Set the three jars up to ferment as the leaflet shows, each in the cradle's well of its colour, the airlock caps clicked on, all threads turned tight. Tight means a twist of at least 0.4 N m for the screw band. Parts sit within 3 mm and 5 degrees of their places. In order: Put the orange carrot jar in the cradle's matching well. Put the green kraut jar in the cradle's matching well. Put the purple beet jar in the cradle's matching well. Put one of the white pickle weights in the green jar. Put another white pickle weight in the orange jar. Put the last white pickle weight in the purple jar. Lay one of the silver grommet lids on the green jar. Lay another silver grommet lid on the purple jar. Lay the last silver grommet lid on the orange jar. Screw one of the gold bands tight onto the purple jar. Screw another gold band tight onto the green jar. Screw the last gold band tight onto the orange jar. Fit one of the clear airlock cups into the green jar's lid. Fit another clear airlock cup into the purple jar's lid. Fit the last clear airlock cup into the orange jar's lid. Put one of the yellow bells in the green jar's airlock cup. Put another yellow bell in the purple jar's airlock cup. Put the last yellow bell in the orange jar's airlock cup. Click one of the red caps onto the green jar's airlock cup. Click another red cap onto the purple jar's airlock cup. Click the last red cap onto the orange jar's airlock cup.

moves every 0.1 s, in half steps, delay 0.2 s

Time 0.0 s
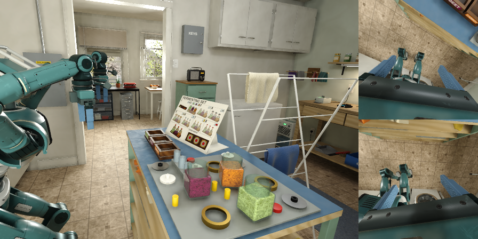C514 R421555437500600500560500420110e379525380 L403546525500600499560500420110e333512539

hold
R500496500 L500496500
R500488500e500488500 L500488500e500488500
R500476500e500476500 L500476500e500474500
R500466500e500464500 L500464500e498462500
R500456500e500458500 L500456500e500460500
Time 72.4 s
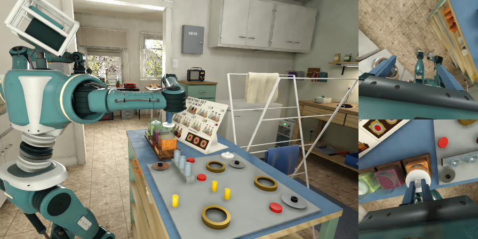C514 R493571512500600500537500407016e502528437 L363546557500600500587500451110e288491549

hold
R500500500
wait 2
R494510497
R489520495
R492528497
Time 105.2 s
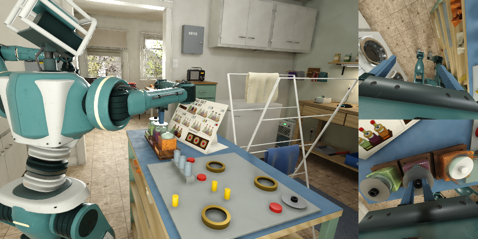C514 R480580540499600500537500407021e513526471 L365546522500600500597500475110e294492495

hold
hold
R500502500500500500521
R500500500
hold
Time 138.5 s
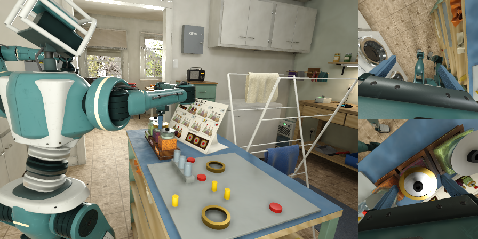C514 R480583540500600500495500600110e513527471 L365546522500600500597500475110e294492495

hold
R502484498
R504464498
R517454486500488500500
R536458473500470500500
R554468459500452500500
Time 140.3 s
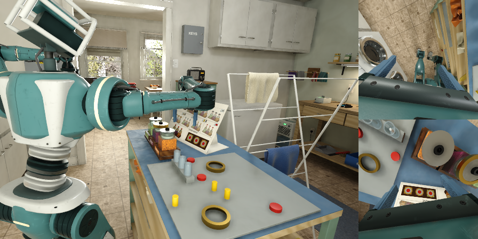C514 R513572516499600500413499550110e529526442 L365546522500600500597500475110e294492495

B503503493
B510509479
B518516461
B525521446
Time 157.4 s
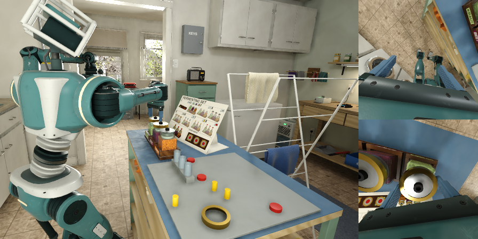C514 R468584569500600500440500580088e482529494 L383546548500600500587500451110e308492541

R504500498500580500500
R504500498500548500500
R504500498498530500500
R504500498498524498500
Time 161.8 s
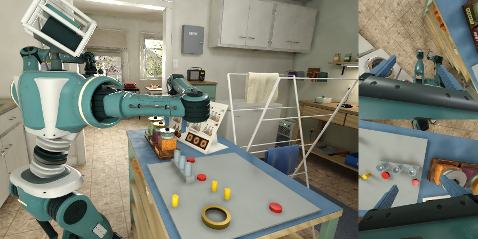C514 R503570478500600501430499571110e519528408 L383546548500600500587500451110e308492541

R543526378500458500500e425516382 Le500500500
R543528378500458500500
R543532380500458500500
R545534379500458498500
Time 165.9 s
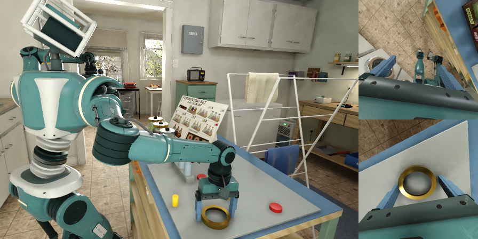C514 R538612391500600500402500479091e473538356 L383546548500600500587500451110e308492541

R500500500500500500490
R500488502500498500490
R499464506500494500490e496496498
R492442523500482500500e494490497
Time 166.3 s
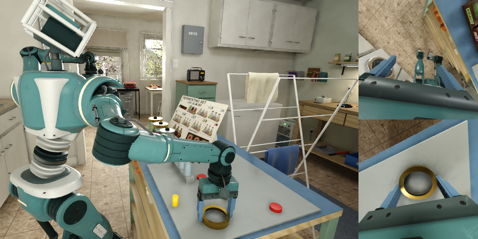C514 R538612391500600500402500479088e473538356 L383546548500600500587500451110e308492541

R482428548500468500500e496486496
R475424573500454500500e510486503
R468424593502442500500e521488508
R465430604502434500500e535486515
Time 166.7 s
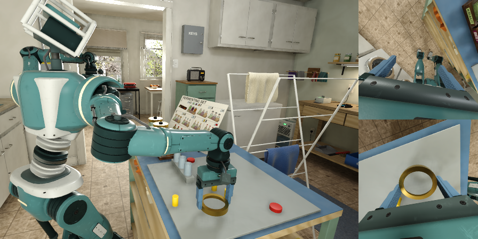C514 R535599398500600500407500463088e473535355 L383546548500600500587500451110e308492541

R464438610500430500500e553492525
R462448608500430502500e561498533
R464454608502430502500e564496536
R463460606502430500500e571494548
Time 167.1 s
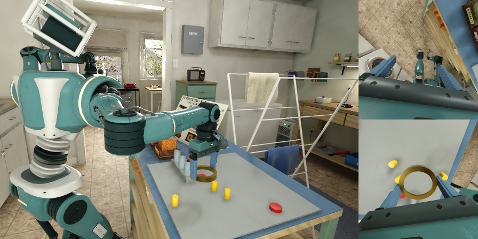C514 R527584420501600500436500423088e482533360 L383546548500600500587500451110e308492541

R463464606500430500500e576494557
R463470606500430500500e579496569
R463472606502430500500
R461476606502430500500
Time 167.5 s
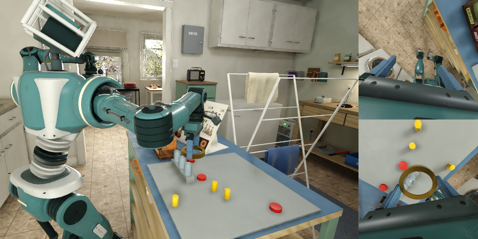C514 R519576442500600500482500402088e498532372 L383546548500600500587500451110e308492541

R462478608500430500500
R464482610500430500500
R462484612502430500500
R458488616502430500500
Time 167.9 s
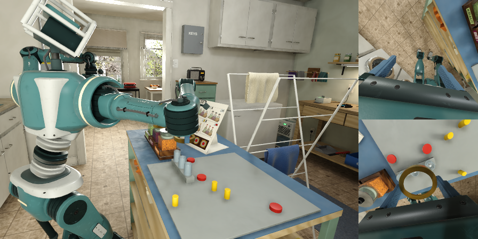C514 R511572462500600500528500404088e510530387 L383546548500600500587500451110e308492541

R457492620502430500500e534484629
R457498620500434500500e522484633
R460500616502440500500e509490626
R465506604502450500500e500494608
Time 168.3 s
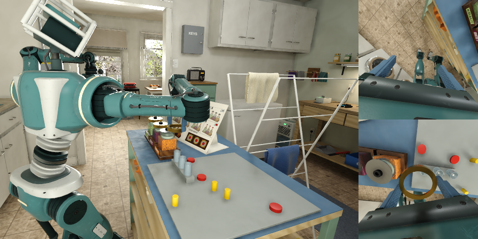C514 R501569489500600500576500435088e521527420 L383546548500600500587500451110e308492541

R472510585502462500500
R479514558502474500500
R489520531502486500500
R497518514
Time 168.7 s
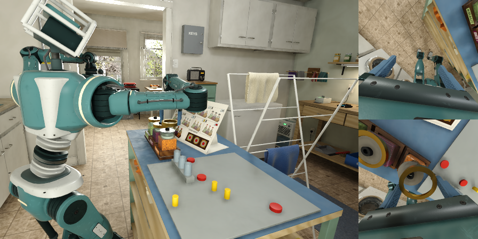C514 R494570508500600500593500463088e520526437 L383546548500600500587500451110e308492541

R500510504
R500502500500500500500
hold
hold
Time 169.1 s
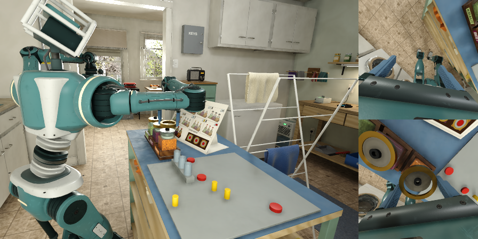C514 R492574512500600501595500469088e520527441 L383546548500600500587500451110e308492541

R502500500
hold
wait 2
R495512494
R491526489
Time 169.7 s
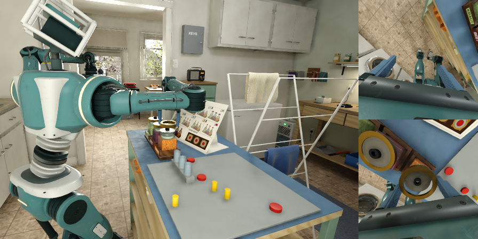C514 R493574512500600501595500469088e520527441 L383546548500600500587500451110e308492541

R491532491
R495530494
R500526498
R500518500
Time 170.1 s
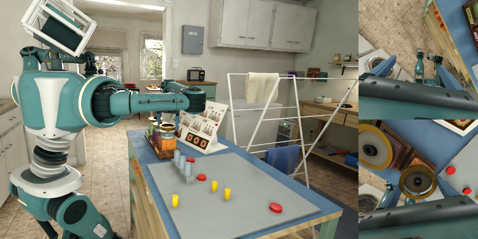C514 R491578511500600501595500469088e520529440 L383546548500600500587500451110e308492541

R500510500
R500504500500500500500
hold
hold
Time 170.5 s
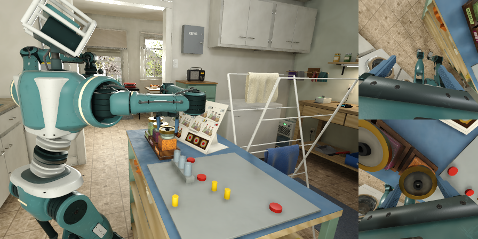C514 R491581511500600500595500469088e520530440 L383546548500600500587500451110e308492541

R500504500500544502500
R500504500500588500500
R502504500500608500500
R502504500500610500500e504498496
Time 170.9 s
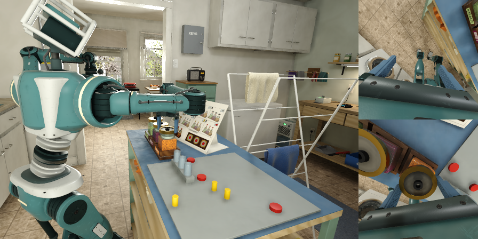C514 R491582511500600500581500442088e520531440 L383546548500600500587500451110e308492541

R502504498500612500500
R502504498500612500500
R502504498500610500500
R502504498500610500500
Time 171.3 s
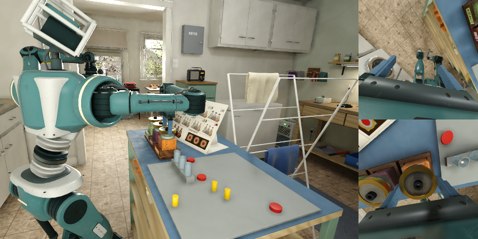C514 R491582511500600500525500403088e520530440 L383546548500600500587500451110e308492541

R502504498500612500500e502496498
R502504496500612500500
R502504496498610500500
R502504496498610500500
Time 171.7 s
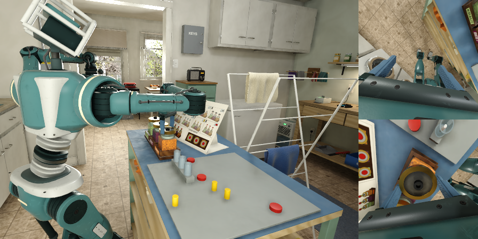C514 R491582511500600501447501415088e520530440 L383546548500600500587500451110e308492541

R502504496498612500500
R502504496498612500500e502496500
R499504494498610500500
R499504494498610500500
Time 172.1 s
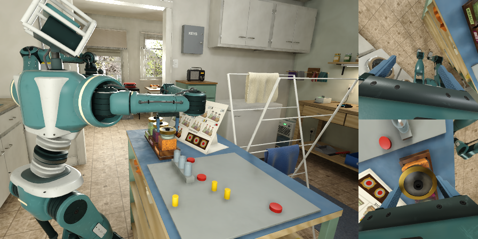C514 R491582511500600502401500489088e520530440 L383546548500600500587500451110e308492541

R499504494496610500500
R500506496496610500500
R498504496496612500500
R497504494498612500500e502496500
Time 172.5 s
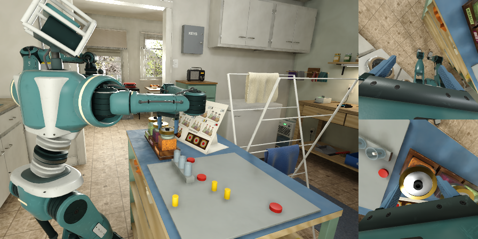C514 R491582511500600501422499563088e520531440 L383546548500600500587500451110e308492541

R497504494498610502500
R498504496498610502500
R498504496498610502500
R498504498498610500500
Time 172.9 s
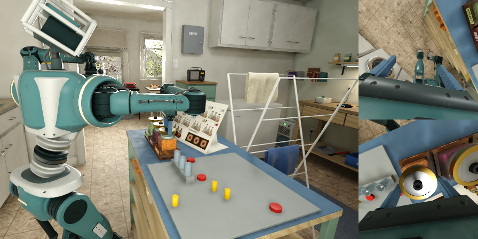C514 R491582511500600501492499600088e520530440 L383546548500600500587500451110e308492541

R498504498498610500500e500496500 Le500500498
R498504498498602502500
R498504500500566502500
R498504500500526502500
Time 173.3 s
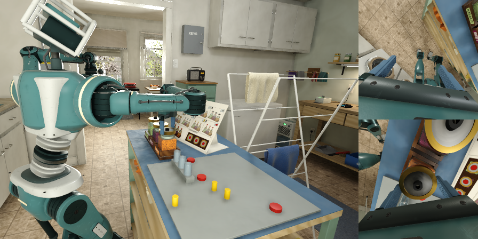C514 R491582511501600501564499577088e520530440 L383546548500600500587500451110e308492541

hold
hold
R500500500500500500500
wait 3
R500500500500500500512
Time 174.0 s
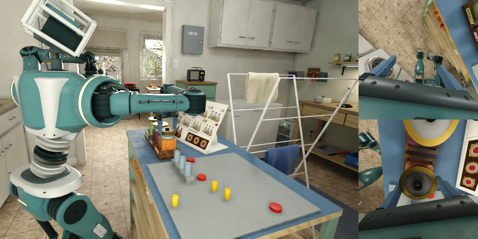C514 R491583511501600501572499569088e520530440 L383546548500600500587500451110e308492541

hold
hold
hold
R500500500500498500500
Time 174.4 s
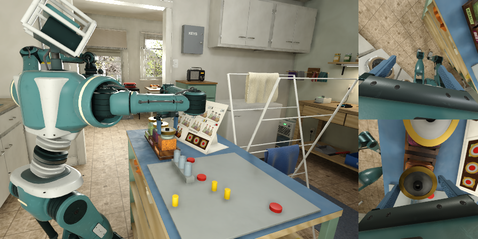C514 R491583511501600501572499569100e520530440 L383546548500600500587500451110e308492541

R500502500498464500500
R500502500498422500500
R498502500500396500500
R500500502500390500500
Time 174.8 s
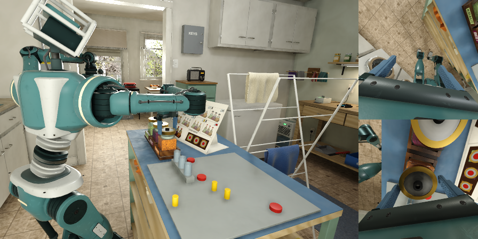C514 R491583510500600500551500586100e520530440 L383546548500600500587500451110e308492541

R500500500500390500500
R500500500500390502500e502496500
R500500500500390500500
R500500500502390500500
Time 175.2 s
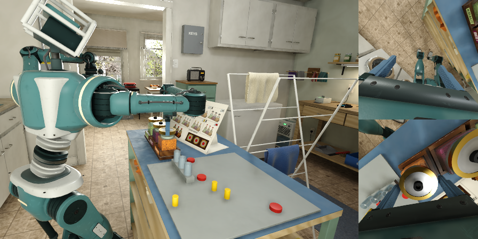C514 R491583511500600500473500596100e520531440 L383546548500600500587500451110e308492541

R500500500500390500500
R500500500500390500500
R500500500500390500500e502496500
R500500500500390500500
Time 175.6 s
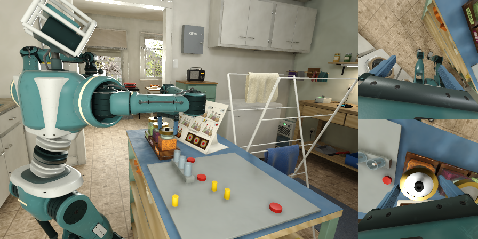C514 R491583511500600500417500555100e520531440 L383546548500600500587500451110e308492541

R500500500500390500500
R500500500500390500500
R500500500500390500500
R500500500500390502500e502496500
